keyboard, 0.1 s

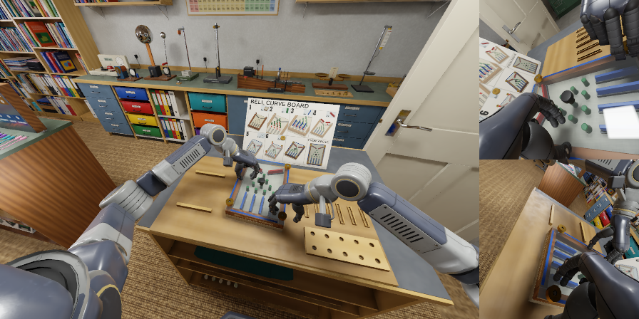R 140 480 292, 0 100 0, -85 0 52, 51, tips 12 7 124, 24 73 125, 6 73 125, -10 40 66, -22 39 60. L 27 489 466, -1 100 0, -97 -1 -24, 30, tips 15 -25 124, 23 -69 125, 6 -71 125, -10 -41 65, -21 -39 58. Base. Camera 564, 0 65 76, 100 0 0

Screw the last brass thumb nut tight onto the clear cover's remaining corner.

R> w1 x12 thumb 0 1 0 L> z3
